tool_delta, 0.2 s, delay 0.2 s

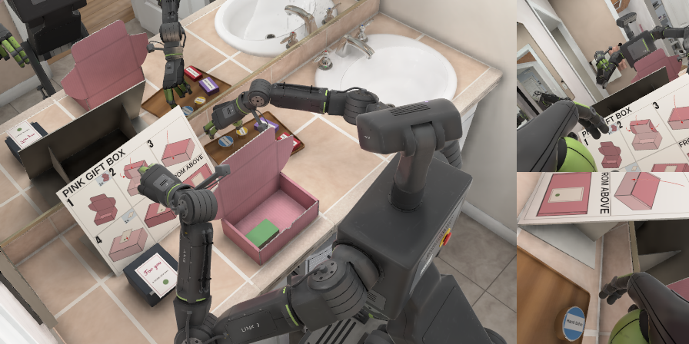R -184 1279 1219, -15 91 38, -95 -2 -31, 74, tips 15 2 124, 24 91 125, 7 92 125, -10 40 66, -21 39 59. L -291 1014 792, -27 87 40, 69 47 -55, 50, tips 15 -15 124, 23 -79 125, 6 -79 125, -10 -40 66, -21 -39 60. Base. Camera 1356, -5 77 63, 100 6 0

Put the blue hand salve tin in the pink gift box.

R500500500t500500500i500500500m500500500r500500500l500500499 L500500501500500500501t500500500i500500500m500500500l500500500 B500500503
